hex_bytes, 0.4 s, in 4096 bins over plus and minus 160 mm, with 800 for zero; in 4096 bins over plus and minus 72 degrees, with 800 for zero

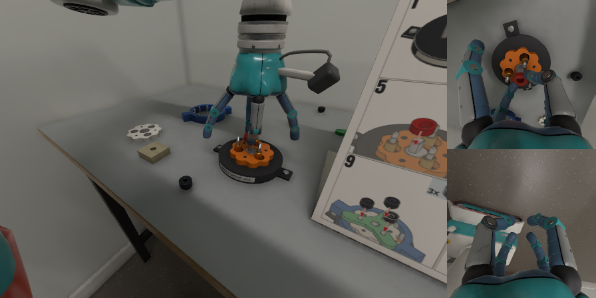R 209 570 -512, -1 100 -1, -87 -1 -49, 30, tips 0 -22 123, 21 0 123, 0 22 123, -21 0 123. L 47 140 250, 0 100 3, -5 3 -100, 17, tips 0 14 123, 76 0 121, 0 -17 124, -76 0 121. Base. Head 34 34. Camera 1021, 0 57 82, 100 0 0

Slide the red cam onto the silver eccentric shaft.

800800800800800800C2E8008008008008008008008008008008008008007F9840808800809FB8800800800800800800800800800800800800800800800800800
